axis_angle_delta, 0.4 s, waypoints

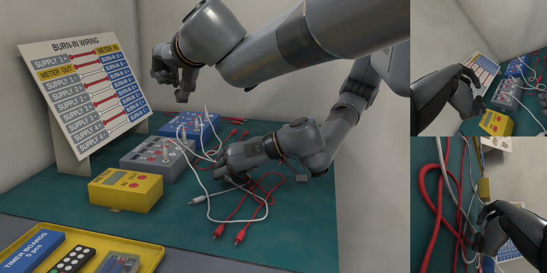R 435 -37 18, 56 -45 -69, 74 64 19, 8, tips 17 29 107, 25 63 109, 6 44 75, -13 40 67. L 502 118 260, 30 -33 -90, -63 64 -45, 7, tips 17 -30 108, 25 -63 109, 6 -44 75, -13 -40 66. Base. Camera 252 762 424, 26 -90 -35, -96 -28 0

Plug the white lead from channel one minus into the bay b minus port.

right position: 0.0 0.0 -1.3; rotation: 0.49 0.44 0.75 0.2; gripper: 0.7; thumb: 0.0 0.1 0.0; index: 0.0 -0.1 0.0; middle: 0.0 0.0 0.0; ring: 0.0 0.0 0.0
left position: 0.0 0.0 0.0; rotation: -0.23 0.51 0.83 0.3; gripper: 0.8; thumb: 0.0 0.0 0.0; index: 0.0 -0.1 0.0; middle: 0.0 0.0 0.0; ring: 0.0 0.0 0.0
base: 0.0 0.0 0.0
